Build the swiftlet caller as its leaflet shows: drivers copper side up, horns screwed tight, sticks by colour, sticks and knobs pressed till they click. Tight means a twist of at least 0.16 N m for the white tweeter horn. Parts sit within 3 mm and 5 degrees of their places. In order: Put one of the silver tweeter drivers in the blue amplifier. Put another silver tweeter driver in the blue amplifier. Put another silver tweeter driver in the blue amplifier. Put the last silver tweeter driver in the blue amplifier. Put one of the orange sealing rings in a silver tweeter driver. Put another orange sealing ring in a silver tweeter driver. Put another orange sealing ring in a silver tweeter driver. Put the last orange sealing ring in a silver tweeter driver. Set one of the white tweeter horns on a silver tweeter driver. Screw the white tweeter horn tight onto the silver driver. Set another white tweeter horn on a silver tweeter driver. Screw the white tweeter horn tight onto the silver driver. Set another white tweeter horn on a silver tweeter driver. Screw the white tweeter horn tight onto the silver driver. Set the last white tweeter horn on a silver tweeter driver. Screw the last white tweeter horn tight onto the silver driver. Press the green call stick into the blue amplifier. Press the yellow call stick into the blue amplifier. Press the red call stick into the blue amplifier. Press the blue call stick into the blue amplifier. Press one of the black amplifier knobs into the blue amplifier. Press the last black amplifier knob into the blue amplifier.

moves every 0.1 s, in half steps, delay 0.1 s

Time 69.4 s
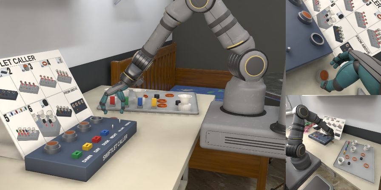C514 R474581530500600500400500497046t513510605i520569606m506568605e545479502

R499534501
R500534503t500503500i500497500m500497500
R501528501t500505500i500495500m500495500
R500522500m500495500
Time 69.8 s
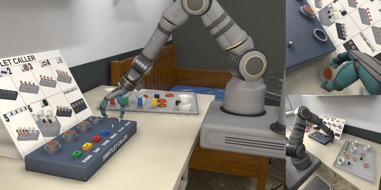C514 R474586530500600500400500497044t513511605i520567606m506567605e542481502

R500514500t499505500i500495500m500495500
Rt499504500i500494500m500495500
Rt500504500i500494500m500495500
Rt500504500i500494500m500495500
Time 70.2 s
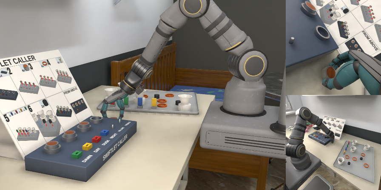C514 R474589530500600500400500497032t512516605i520560606m505561605e540483502

Rt500500499m500498500
R500496500t500505499i500497499
R500476500t501511498i500496499m500497499
R497452494t501516497i499495498m500495498
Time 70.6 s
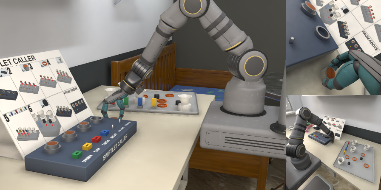C514 R474588530500600500400500497029t512516604i520558606m505559605e540483502

R489420480i499494498
R479402462i499492498m499493498e552462474
R464400435
R455414416t502514497
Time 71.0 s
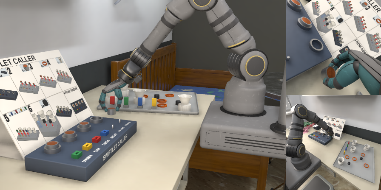C514 R471576526500600500400500497027t512518604i520558605m505558605e547478501

R448446403
R450480408
R463516431
R476536459
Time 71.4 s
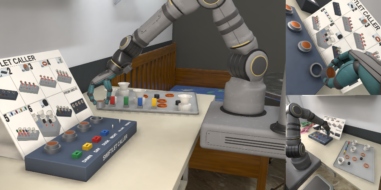C514 R463567511500600500400500497027t513518604i520558605m505558605e550476493

R491532484
R497520497500500500500
hold
hold
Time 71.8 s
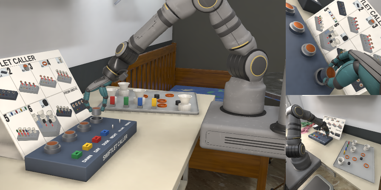C514 R461572508500600500400500497027t513518604i520558605m505558605e547479491

hold
R500502500503500500500
R500506500504500502500
R500510500
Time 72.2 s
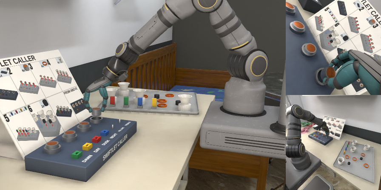C514 R461572508500600501400500497027t513518604i520558605m505558605e547479491

R499512501
R499512501
R499512501
R500514503
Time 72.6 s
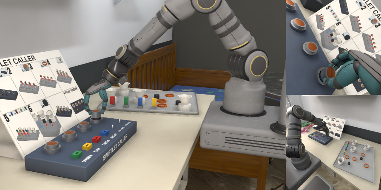C514 R461575507499600502400500497027t513518604i520558605m505558605e546479491

R500516503
R501516501
R501514501
hold
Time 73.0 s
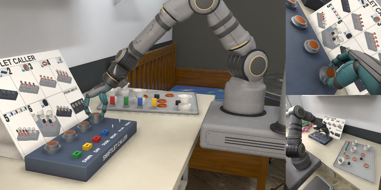C514 R461577508499600502400499497027t513518604i520558605m505558605e545480492

Rt500514497m501493498
hold
hold
R499502501t500507499i499496499m500497499
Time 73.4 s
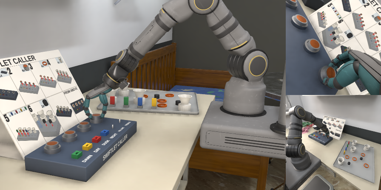C514 R461578508499600502400499497027t512518604i520558605m506558605e544480493

R500504500t501500500i499500500m499500500
Rt501499500i500501500m499501500
R500502503t501499500i500502500m499502500
R500500503t500499500i500503500m500503500
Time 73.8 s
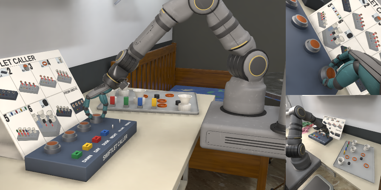C514 R461578507499600502400499497030t512516605i520558605m505558605e544480493

R500494503t500498500i500504500m500504500
R504472507t500492499i500512500m500511500
R509448519t500498500i500504500m500504500
R529436552500502500500t500495500i500506500m500506500e539470504
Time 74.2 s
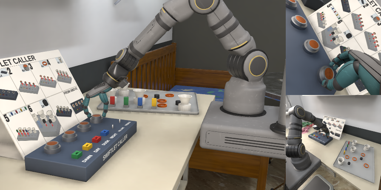C514 R461576508499600502400499497042t512511604i520565605m505566605e545480493

R550442590499504499500t500493500i500507500m500507500
R566460621t500494500
R574478636499506499500
R577494642499506499500
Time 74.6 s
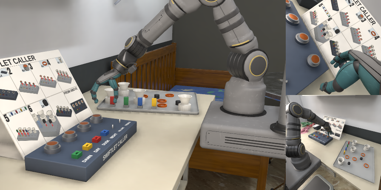C514 R469567522499600502400500498054t512506604i520572605m505573605e552475496

R580502642497506500500
R580506642497506500500e498500545
R580506642e491508544
R577508642499504499500
